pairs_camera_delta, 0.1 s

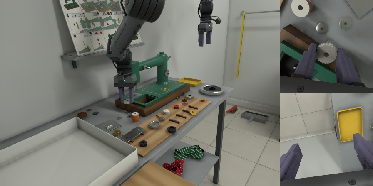R 417 -320 1263, 7 93 36, -68 31 -66, 94. L -60 33 941, 7 93 37, -96 -4 29, 37. Base. Camera 449, -7 -93 -36

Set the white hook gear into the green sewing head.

R: position x=+0 y=+0 z=+0 | L: position x=+16 y=-12 z=-6 rotation rx=-0.6 ry=-8.1 rz=-3.2 grip=-5 | base forward=+0 left=+0 turn_left=+0.0
